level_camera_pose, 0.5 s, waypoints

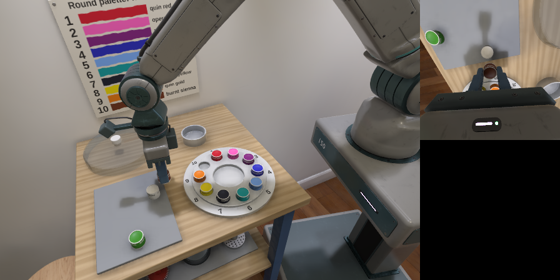R -138 422 409, -1 100 0, -26 0 97, 29. Base. Camera 1317, -4 63 78, 100 6 0
R466605352499600500474500597029 B500500500

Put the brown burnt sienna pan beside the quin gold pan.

R486608370499600500464500593026 B499500500
